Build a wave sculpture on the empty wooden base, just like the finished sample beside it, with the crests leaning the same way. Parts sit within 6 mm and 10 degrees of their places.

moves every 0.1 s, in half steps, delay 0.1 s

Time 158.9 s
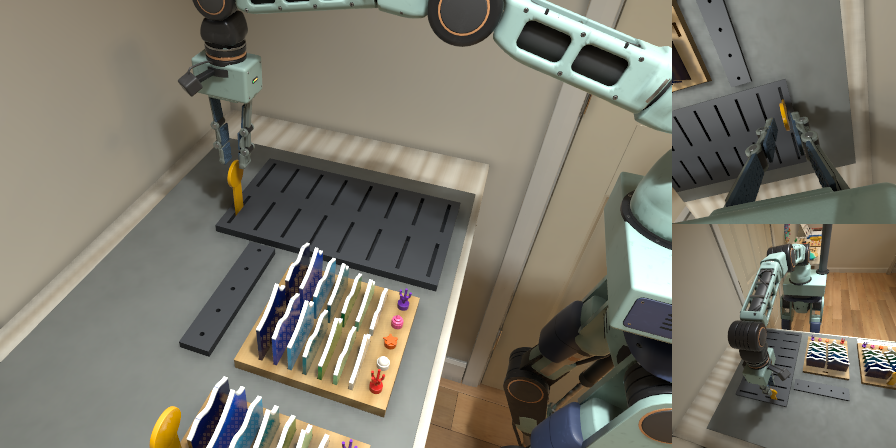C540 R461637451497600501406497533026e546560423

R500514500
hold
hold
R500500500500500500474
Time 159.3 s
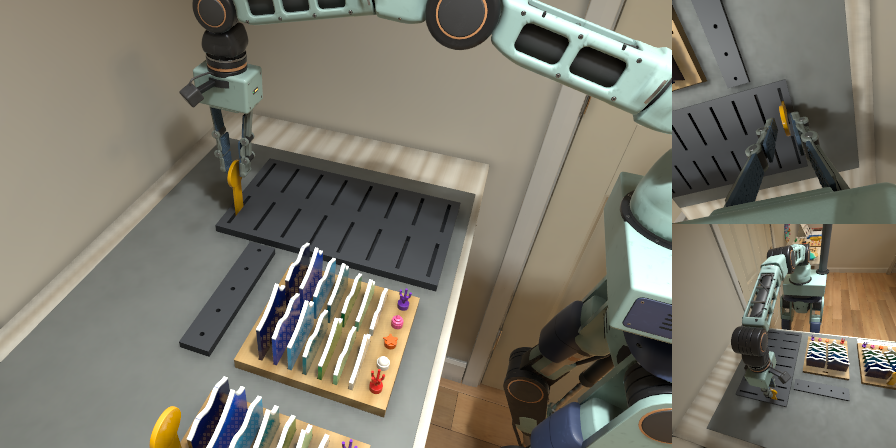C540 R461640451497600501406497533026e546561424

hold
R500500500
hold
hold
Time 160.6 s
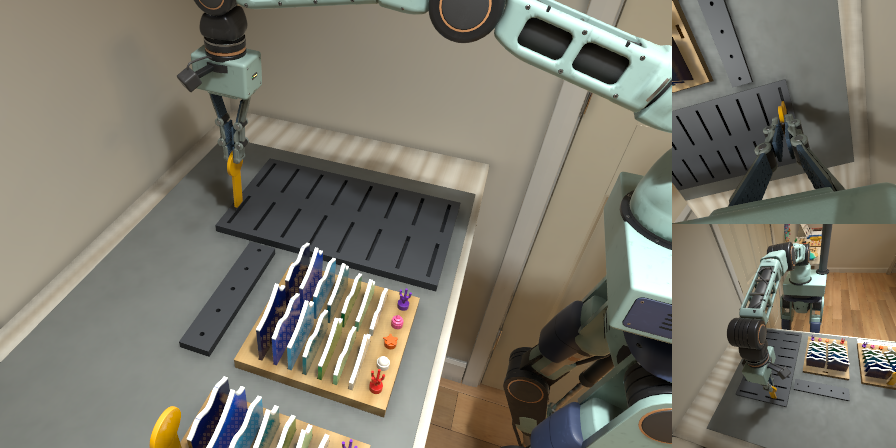C540 R461632450497600501406497533005e547558423

R527488428
R532496412499500498500
R536500404
R535502402
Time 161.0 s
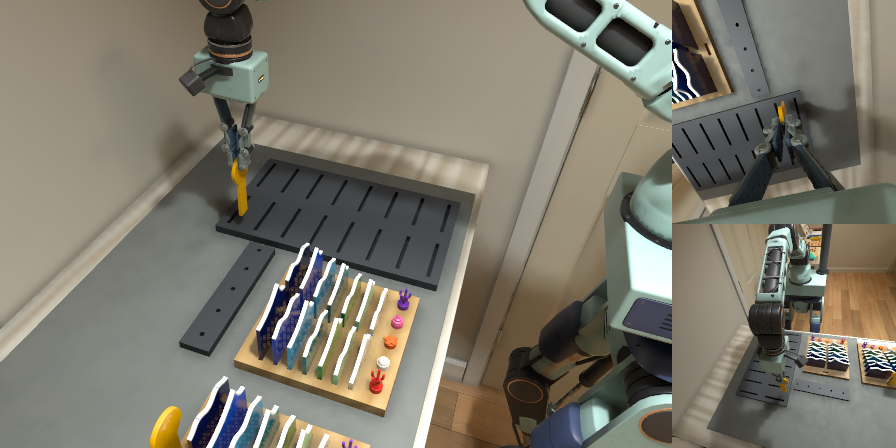C540 R466629436497600501406497533005e552542418

R536502406499500498500
R534502406
R533502403
R534502405
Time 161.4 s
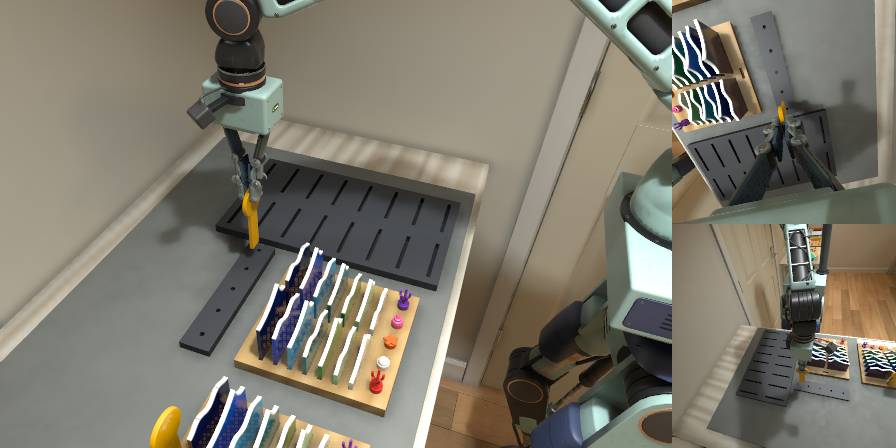C540 R474630415498600501405498533005e557530408

R534502406497500499500
R531504416e512482473
R524508433e506490481
R517512450499500498500
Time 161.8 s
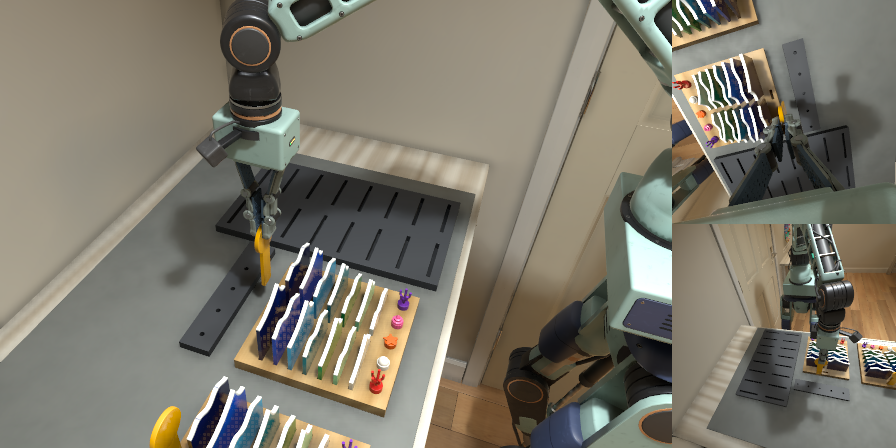C540 R481631395498600501405498533005e561524400

R508516474
R503518491
R502514499
hold
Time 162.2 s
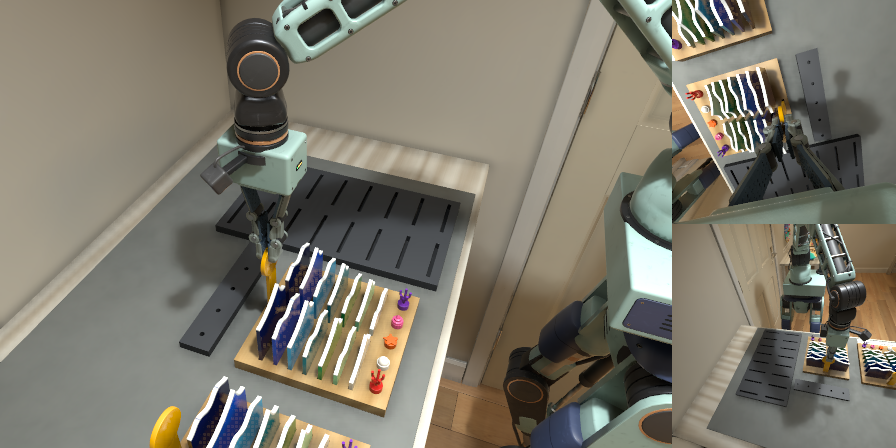C540 R483634388499600501405499533005e561524398

hold
R498498501
hold
R496504501
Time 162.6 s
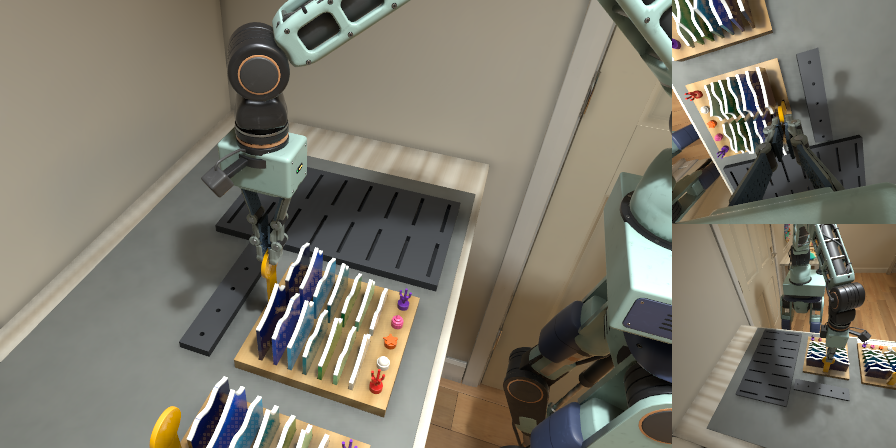C540 R483634388499600500405499533005e561524398

R494508502
R496510501
R500508500
R506504498
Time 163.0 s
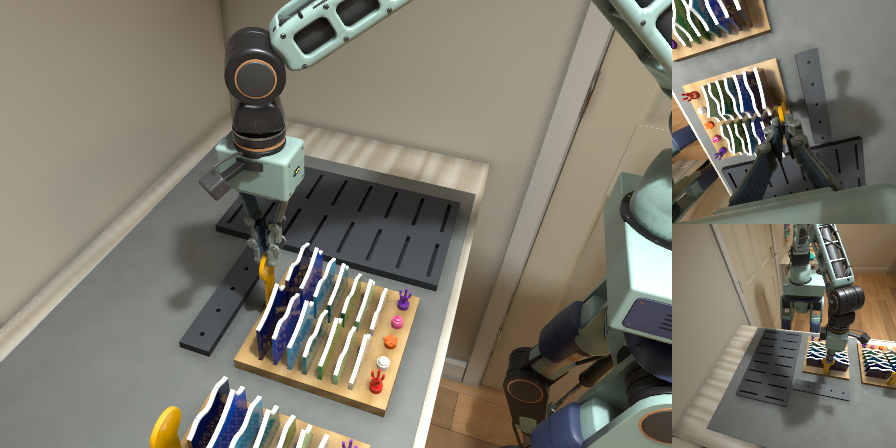C540 R482636388499600500405499533005e560526398

R509500495
hold
R501502497
R498504501
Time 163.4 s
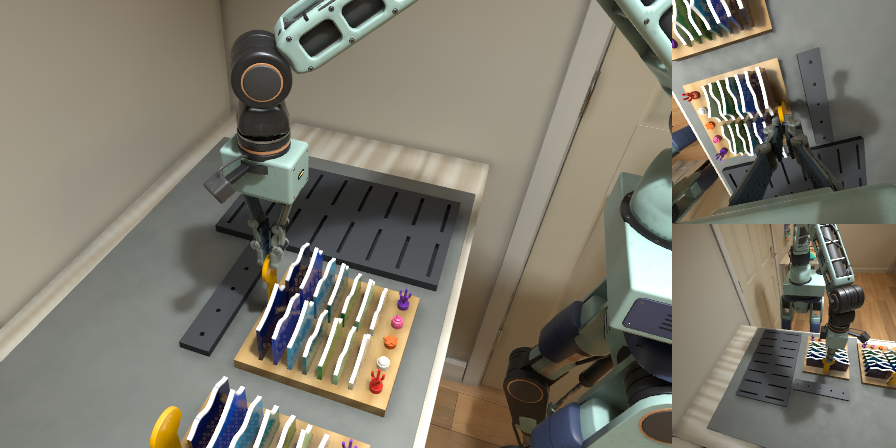C540 R483636387499600501405498533005e560525397

R496506501
R497504503
hold
hold
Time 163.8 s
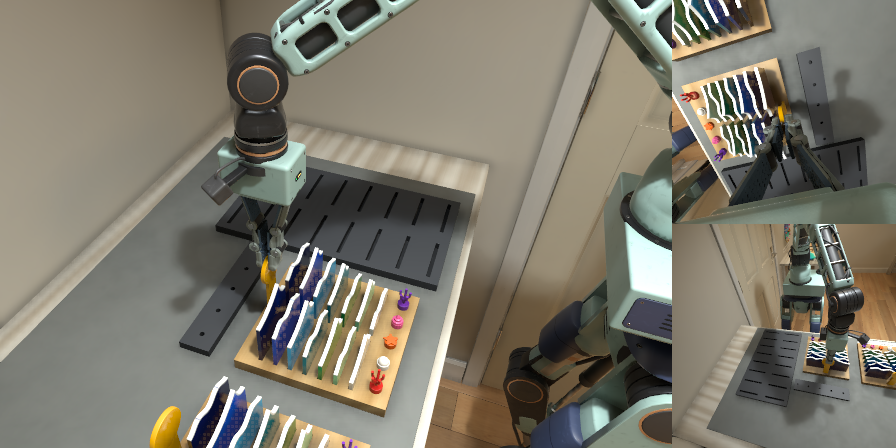C540 R483637388499600500405499533005e559526397

hold
R500508500
R500514500
hold
hold
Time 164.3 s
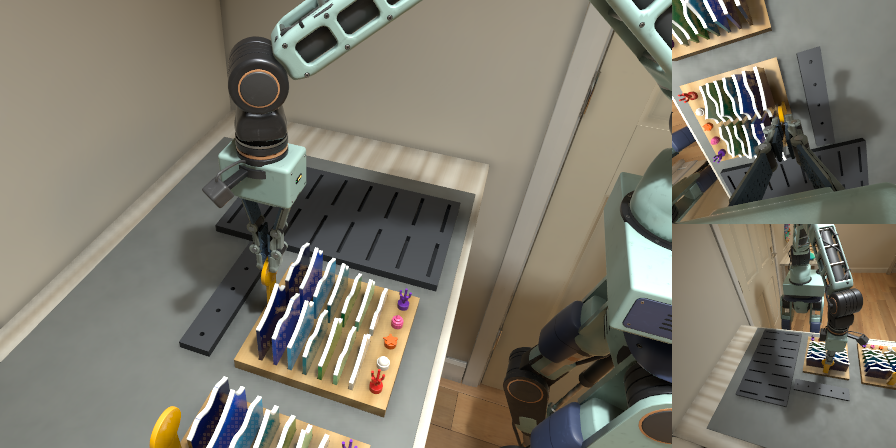C540 R483639388499600500405499533005e559526398

R500500500
hold
R500500500500500500510
R500500500500500500503
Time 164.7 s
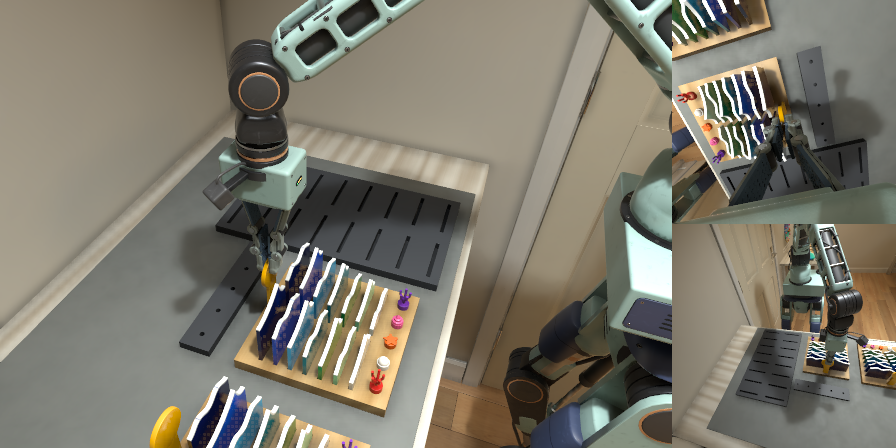C540 R483639388499600500405499533005e559526398

R500500500500500500506
hold
hold
hold
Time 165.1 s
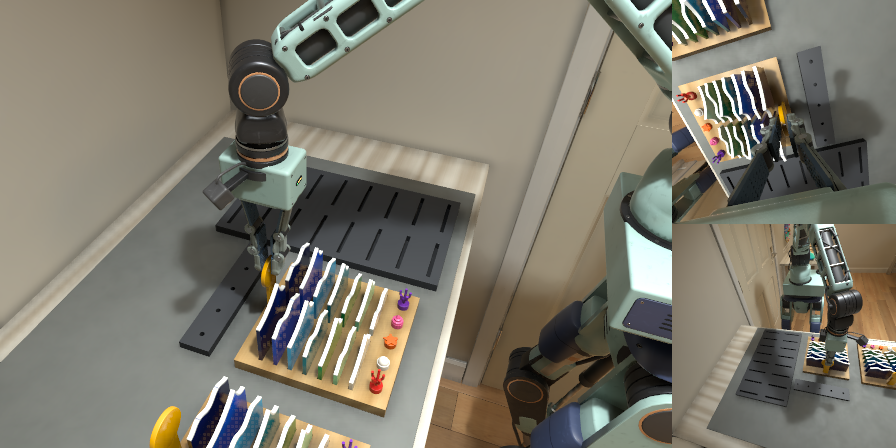C540 R483639388499600500405499533013e559526398

R499498498
R499486498
R498472501
R500450500
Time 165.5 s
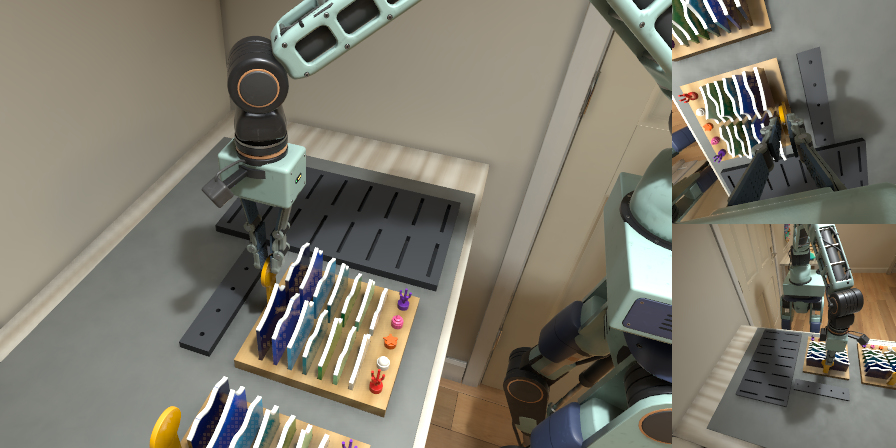C540 R482637388499600500405499533013e559526397

R504434499
R517416494
R532410489500500500540
R549412484500500500540
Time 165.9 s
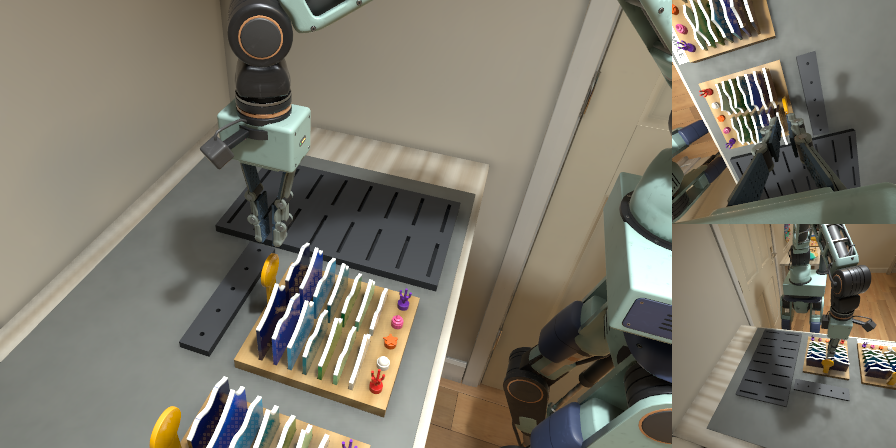C540 R485622387499600500405499533013e565520397

R559422480499500498540
R559438480499500498540
R551460483499500498540
R530480490501500497540
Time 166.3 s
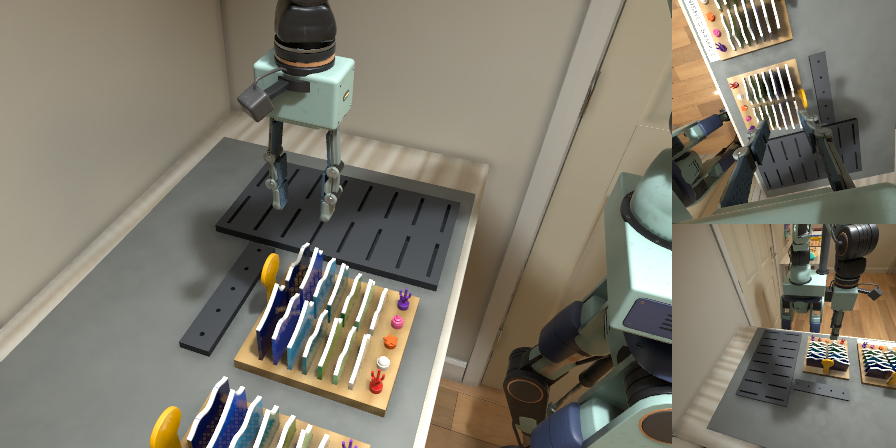C540 R497606383498600500405498533058e579509395

R509494497501500497540
R498502501499500498540
R499502503500500500540
R500500500500500500530
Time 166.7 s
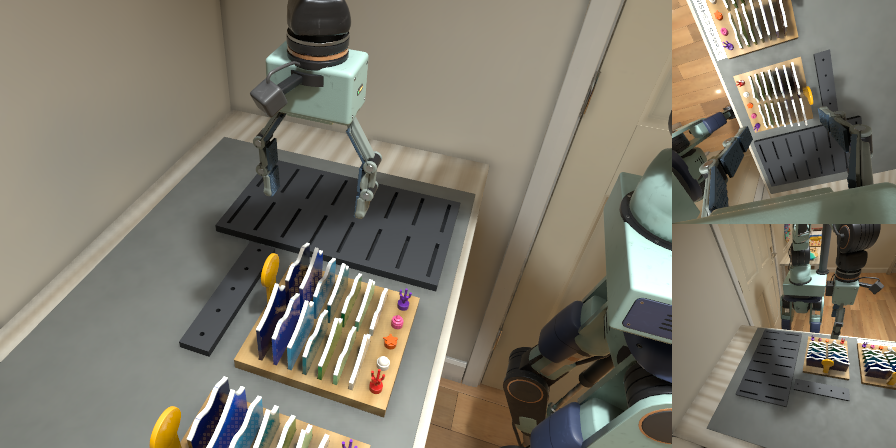C540 R500605382499600500405499532115e582507394

hold
hold
hold
hold
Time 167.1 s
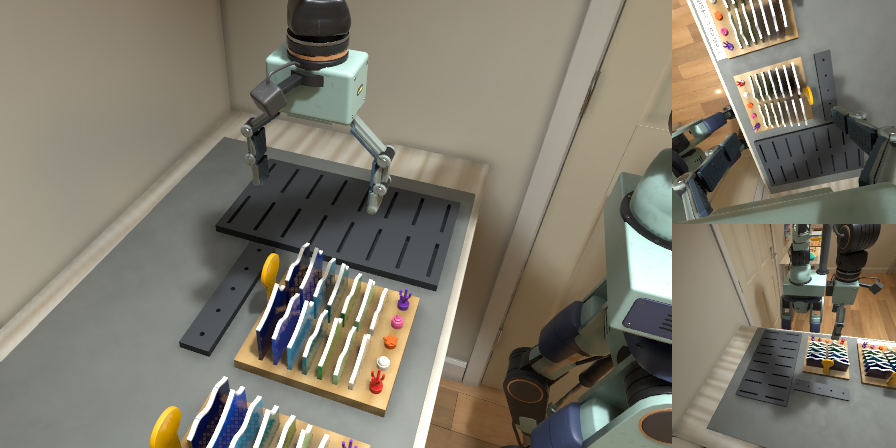C540 R500605382499600500405499532138e582507394

hold
hold
hold
hold
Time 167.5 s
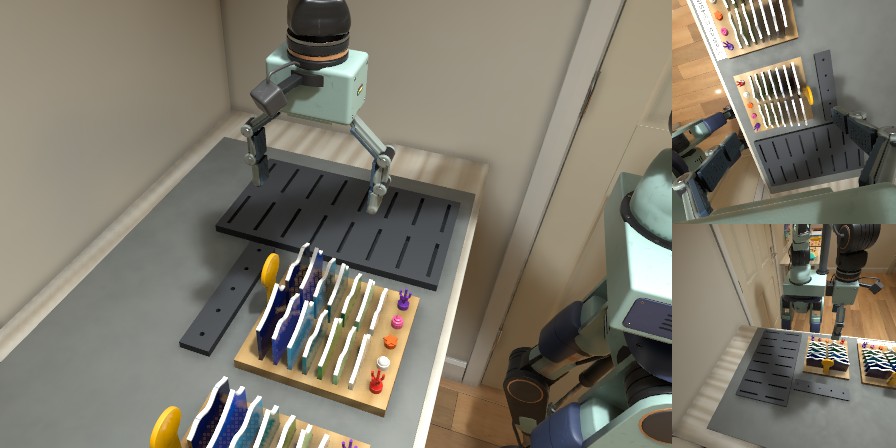C540 R500605382499600500405499532138e582507394

hold
hold
hold
hold
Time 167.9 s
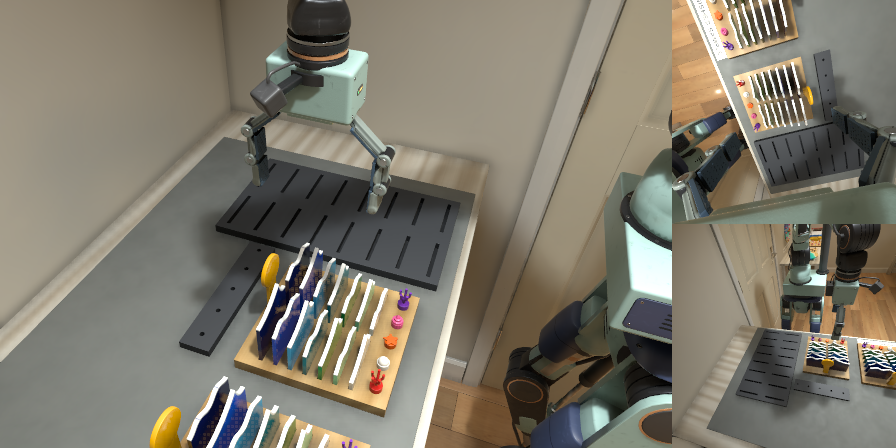C540 R500605382499600500405499532138e582507394

done
